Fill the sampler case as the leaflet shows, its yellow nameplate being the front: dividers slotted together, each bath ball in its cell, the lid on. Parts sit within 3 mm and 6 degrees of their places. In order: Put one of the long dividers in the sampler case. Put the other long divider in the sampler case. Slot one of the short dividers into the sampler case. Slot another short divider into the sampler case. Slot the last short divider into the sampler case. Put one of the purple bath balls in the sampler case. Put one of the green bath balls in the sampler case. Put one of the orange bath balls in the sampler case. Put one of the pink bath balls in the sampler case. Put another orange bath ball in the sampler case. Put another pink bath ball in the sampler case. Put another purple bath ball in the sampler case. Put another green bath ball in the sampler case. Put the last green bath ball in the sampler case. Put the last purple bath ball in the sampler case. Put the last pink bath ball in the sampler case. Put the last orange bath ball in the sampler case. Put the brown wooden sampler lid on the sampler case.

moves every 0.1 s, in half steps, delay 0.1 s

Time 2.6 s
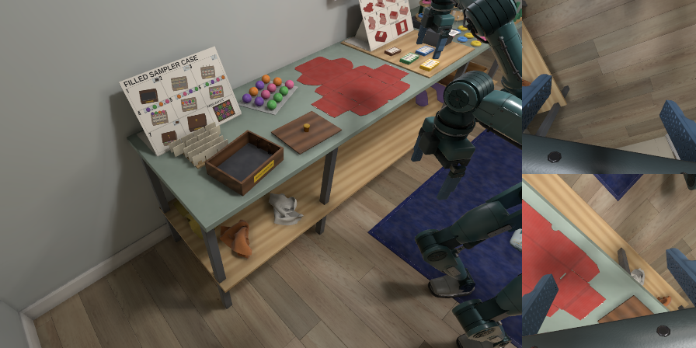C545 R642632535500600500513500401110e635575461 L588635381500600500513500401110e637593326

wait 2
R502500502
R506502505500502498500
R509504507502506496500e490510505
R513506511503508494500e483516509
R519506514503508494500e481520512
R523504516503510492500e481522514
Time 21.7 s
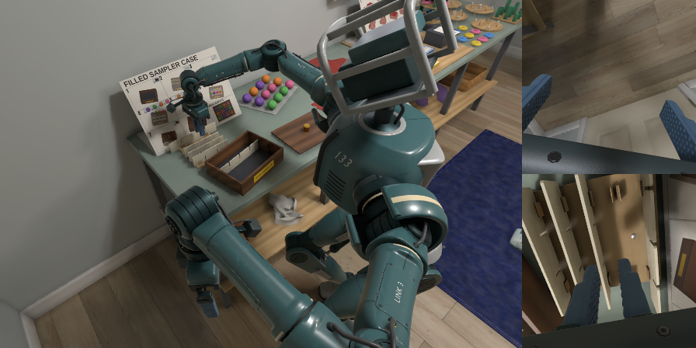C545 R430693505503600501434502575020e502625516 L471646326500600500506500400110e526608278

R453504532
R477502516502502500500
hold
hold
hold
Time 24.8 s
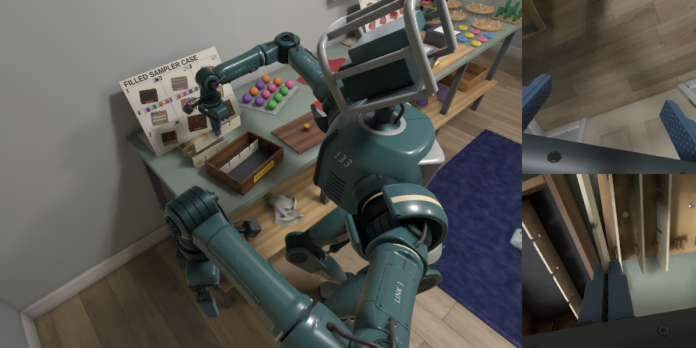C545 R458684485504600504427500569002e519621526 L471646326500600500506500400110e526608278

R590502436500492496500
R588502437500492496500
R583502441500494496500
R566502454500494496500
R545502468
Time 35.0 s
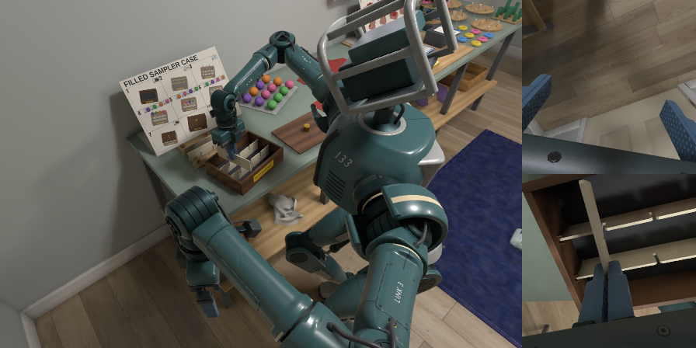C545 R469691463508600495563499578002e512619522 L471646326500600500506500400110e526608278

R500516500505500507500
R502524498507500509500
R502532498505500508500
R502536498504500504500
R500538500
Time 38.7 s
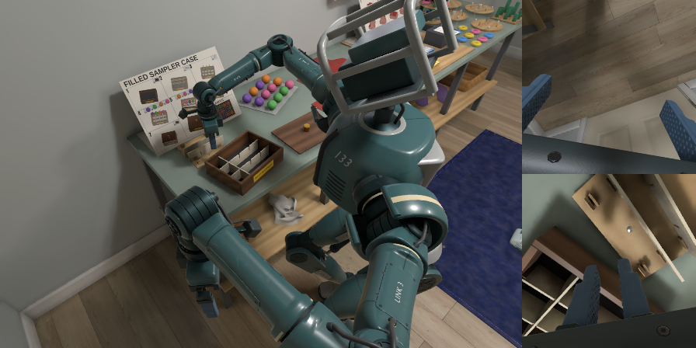C545 R447693485502600501464499593020e511622521 L471646326500600500506500400110e526607278

R473500528502464502500
R473502528502466500500e493494493
R476502524500468500500
R478500520500472500500
R489502513500484500500
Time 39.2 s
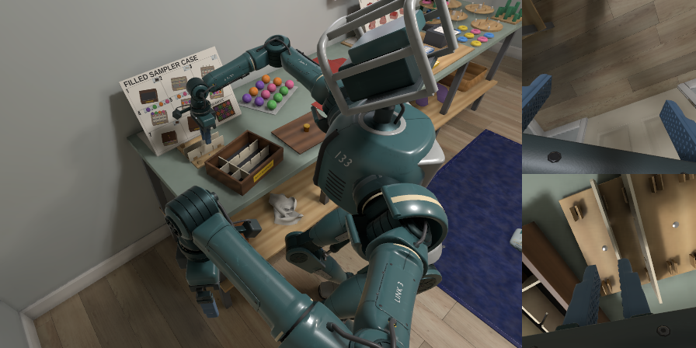C545 R441693491501600501439500579020e508621520 L471646326500600500506500400110e526607278

hold
hold
hold
R500520500
R500540500500500498500
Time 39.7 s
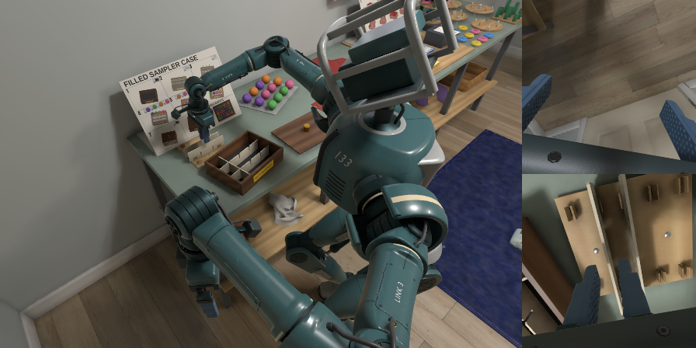C545 R440695492501600501436500576020e508622520 L471646326500600500506500400110e526607278

R498548500
R498544498
R500526498
R500508500
hold
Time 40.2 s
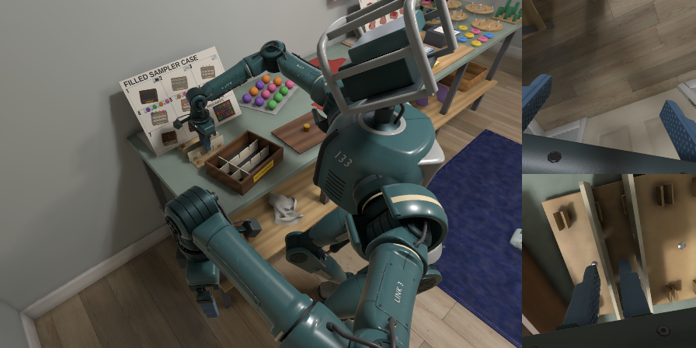C545 R440704492502600501435500576020e506625519 L471646326500600500506500400110e526607278

R500500500500500500480
hold
hold
hold
hold
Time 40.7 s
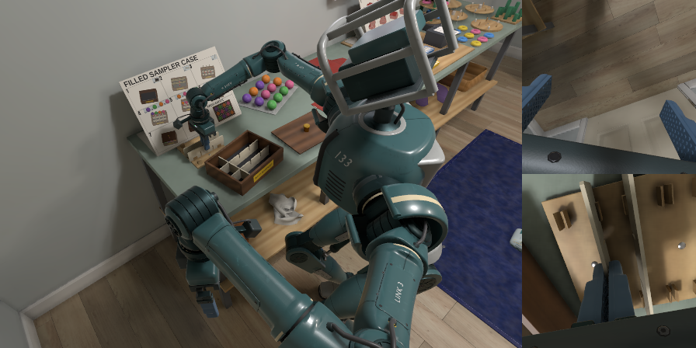C545 R440704492502600501435500576002e506625519 L471646326500600500506500400110e526607278

hold
R500480500
R502460500
R506438499500502500500
R512428495500504498500
R517440491502516498500
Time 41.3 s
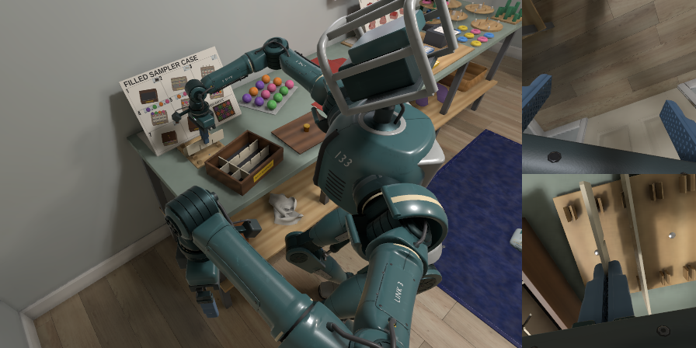C545 R441692492502600501437500577002e509622520 L471646326500600500506500400110e526607278

R523462488502530498500e514480505
R527476486500536498500
R531482485500538498500
R534488483500538498500
R536494483500536496500
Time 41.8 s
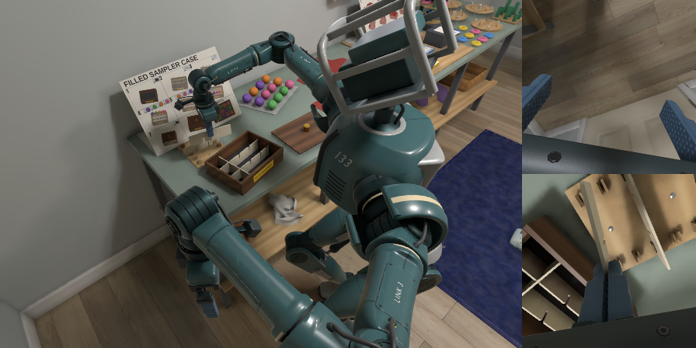C545 R449685488504600503464499593002e513619522 L471646326500600500506500400110e526608278

R536496483500536496500
R536500481500538498500
R536500481500538498500
R536500481500536496500
R536500481500536496500
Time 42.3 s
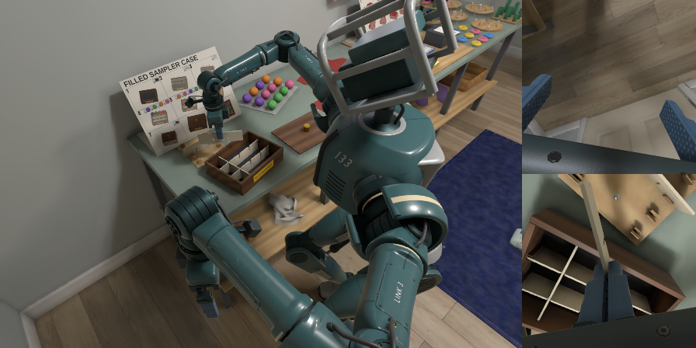C545 R459684483507600503498498600002e517619525 L471646326500600500506500400110e526608278

R536500481498536498500
R536500481498538498500e515498507
R536500481500538498500
R536500481500536498500
R536500481498536498500
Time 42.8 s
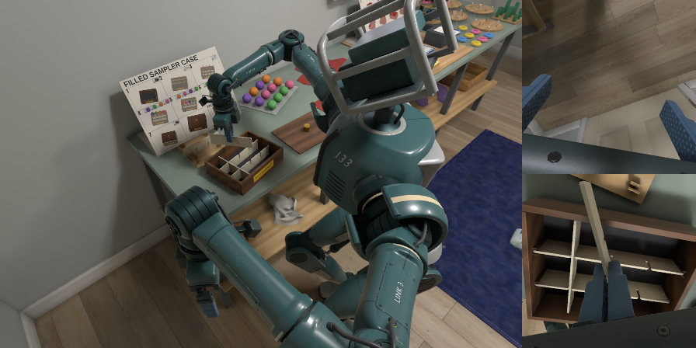C545 R469684478508600501533497594002e521620527 L471646326500600500506500400110e526608278

R536500481498536496500
R536500481498536496500
R534500483498534498500
R527500484498530498500
R515500491500518498500
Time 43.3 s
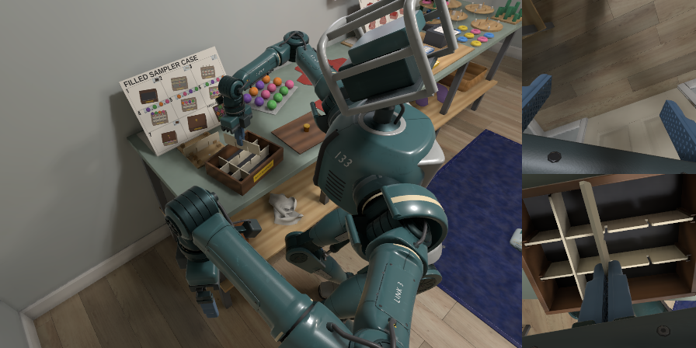C545 R478684473510599497561496579002e525622529 L471646326500600500506500400110e526608278

hold
R502500500500500500500
hold
hold
R498506498
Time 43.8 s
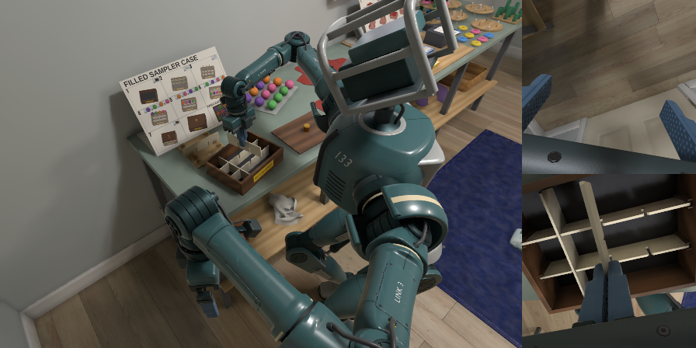C545 R478684473510599497563496578002e525622529 L471646326500600500506500400110e526608278

R500514496502498500500
R500520496
R500522498
R498520502
R493518505
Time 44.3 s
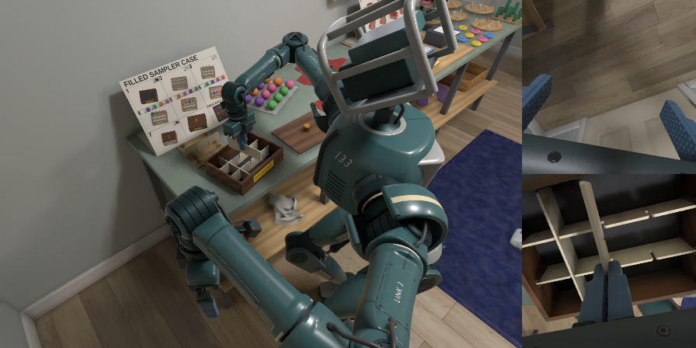C545 R478689473510599498562495578002e524623529 L471646326500600500506500400110e526608278

R496516504504500504500
R500516500505500508500e498498498
R502524496505500508500
R502532496505500507500
R502538498504500504500e494516499
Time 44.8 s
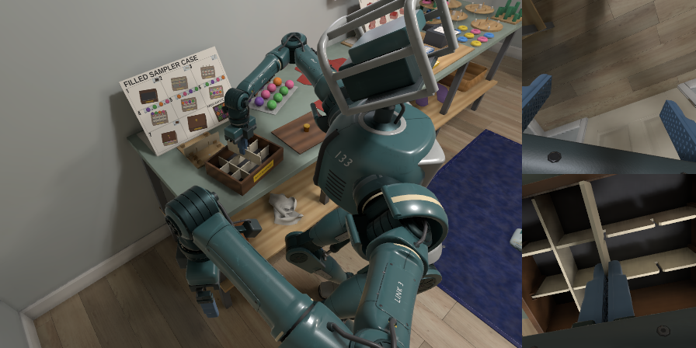C545 R478695473504600503562495578002e523623528 L471646326500600500506500400110e526607278

R502538500
R500534500
R500530500
R500534500
R500536500500500498518
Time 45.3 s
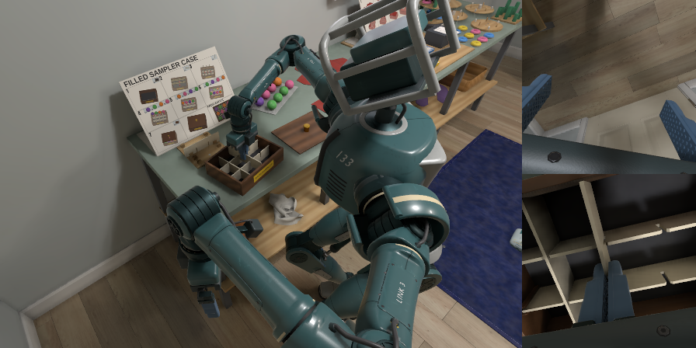C545 R478699473503600503562496578002e522625528 L471646326500600500506500400110e526607278

hold
hold
hold
hold
hold
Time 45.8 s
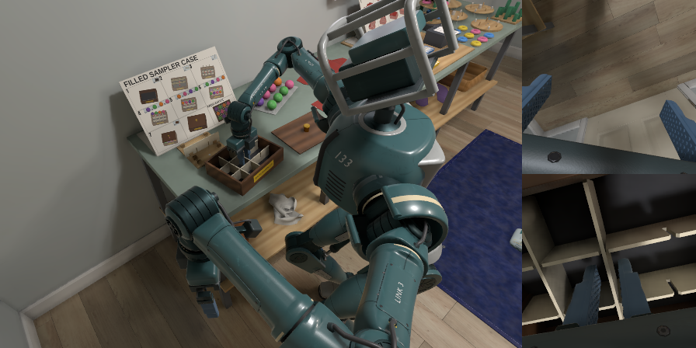C545 R478704472504600504562495578020e521626528 L471646326500600500506500400110e526607278

hold
hold
R500482500
R500464502
R493452505500492500500
R485450509500484500500
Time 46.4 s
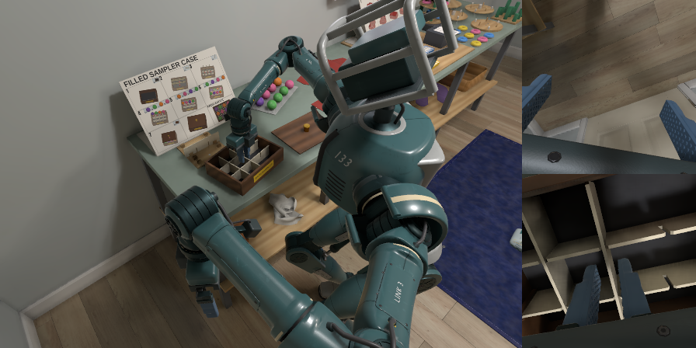C545 R478697473503600503560495579020e522625528 L471646326500600500506500400110e526607278

R475462516500476500500
R468480521500468500500
R462492523500464500500
R462500523500464498500
R460502523500466500500
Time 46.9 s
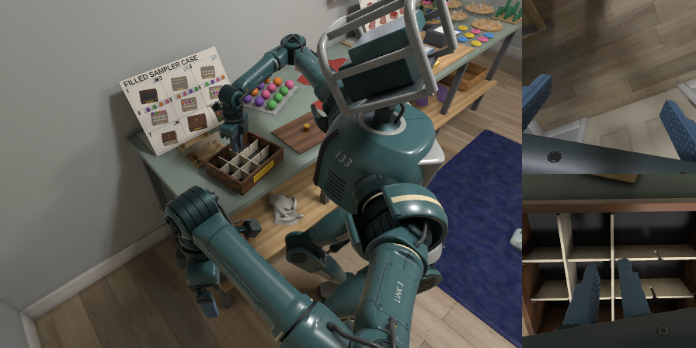C545 R469692478504600503535496593020e521624528 L471646326500600500506500400110e526607278

R460502525500466500500
R462502525500464500500
R462502525500464500500e485490491
R460502523500464500500
R460500523500464500500
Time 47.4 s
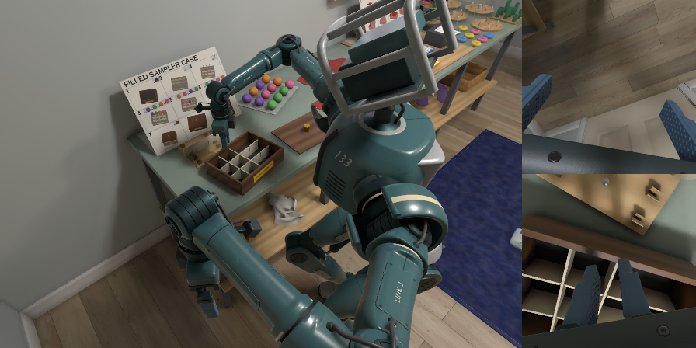C545 R459692484504600503506497600020e517622525 L471646326500600500506500400110e526608278

R462502523500464500500
R462502525500464500500
R462502525500464500500
R462502525500466502500
R460502523500466502500
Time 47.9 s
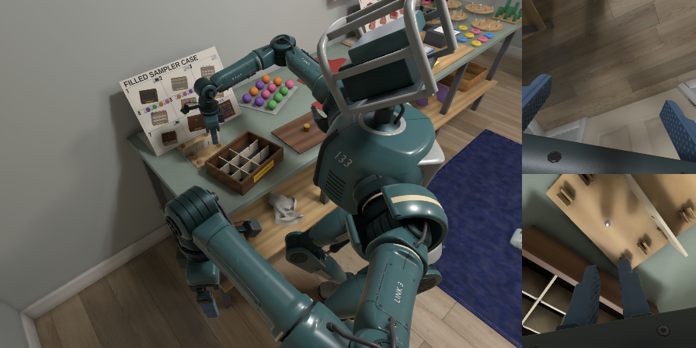C545 R449693490504600503473498596020e512622523 L471646326500600500506500400110e526608278

R460502523502464500500
R462502525502464500500
R464502525500466500500
R466502521500468500500
R470502517500474500500
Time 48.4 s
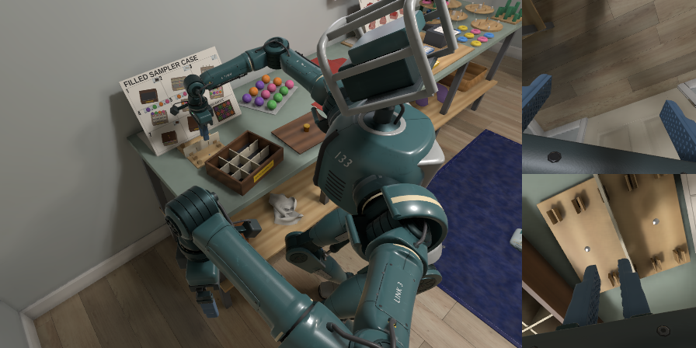C545 R438693497503600503443500582020e506623519 L471646326500600500506500400110e526608278

R483500511500484500500
hold
R500500500
hold
R500504500
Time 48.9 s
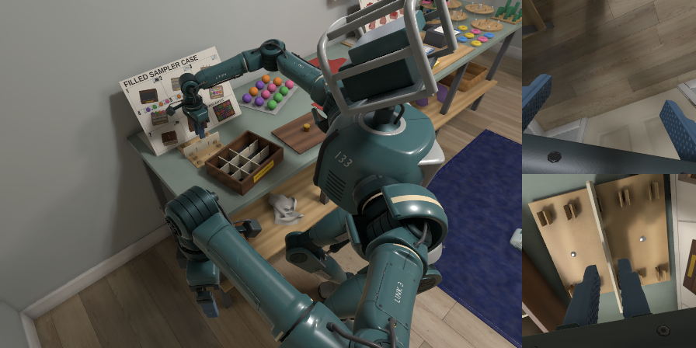C545 R435693498503600503435500576020e505623518 L471646326500600500506500400110e526608278

R498522498
R498540498
R498546498
R500544498
R500526500
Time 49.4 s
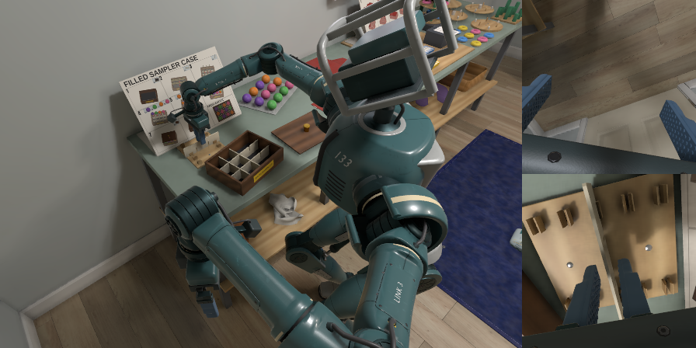C545 R435704498503600503435500576020e503627517 L471646326500600500506500400110e526608278

hold
R500500500
R500500500498500500480
hold
hold
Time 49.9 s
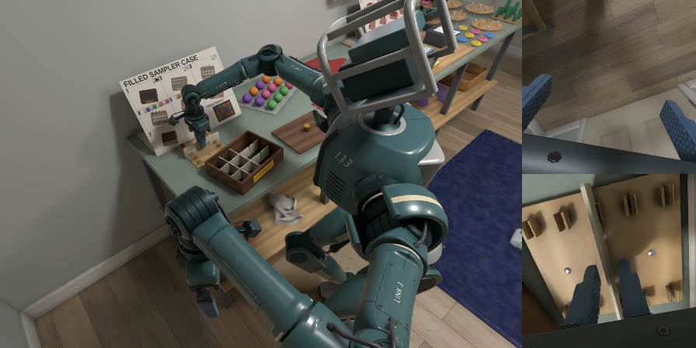C545 R435704498503600502435501576006e503627517 L471646326500600500506500400110e526608278

hold
hold
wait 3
R500482500e502486500
R500460500
R506436497500502500500
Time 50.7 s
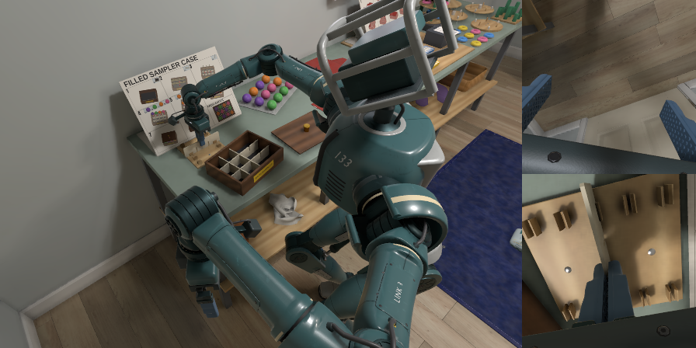C545 R435700498503600502435500576002e504625517 L471646326500600500506500400110e526607278

R514426495500506498500
R523436494502518498500
R533458491502530498500
R541476490500536498500
R545484488500536498500
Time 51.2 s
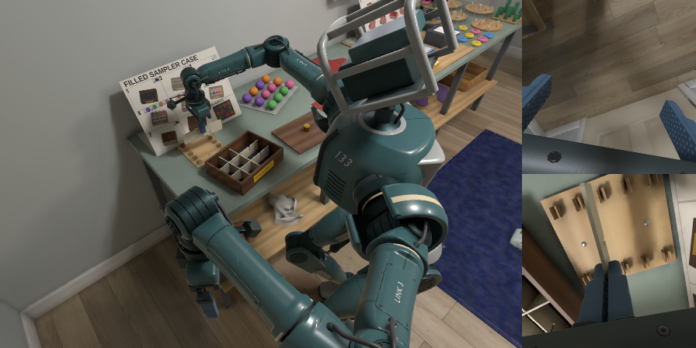C545 R441686496504600503449499586002e510621521 L471646326500600500506500400110e526607278

R547490486500536498500
R550496484500538498500
R549500486500538498500
R549500486500536496500e529498515
R549500486500536496500
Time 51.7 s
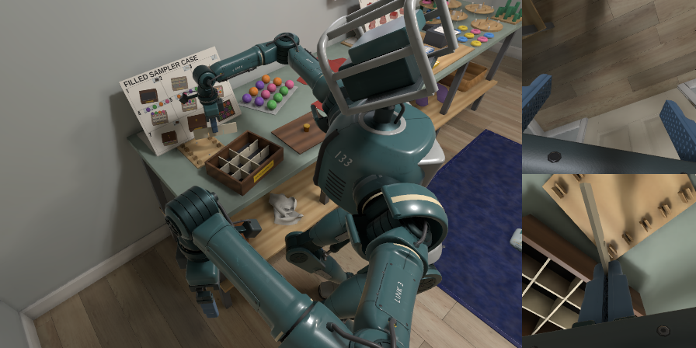C545 R454684493506600503481498598002e519621526 L471646326500600500506500400110e526607278

R550500484500538498500
R549500486500538498500
R547500486500536496500
R550500484500536496500
R550500484500536498500
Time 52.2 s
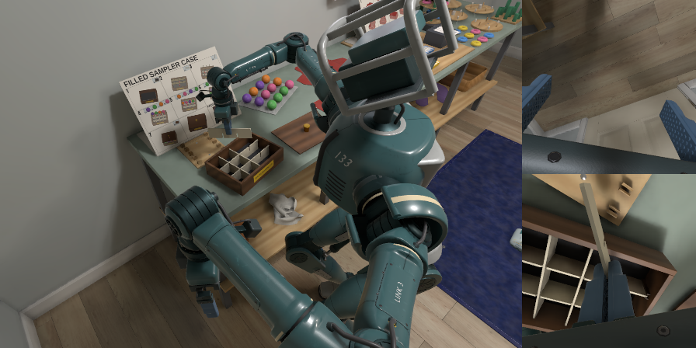C545 R469684488509600502519496598002e527624530 L471646326500600500506500400110e526608278

R549500486498538498500
R549500486498538498500
R549500486498536498500
R547500486498536498500
R543500486498534496500
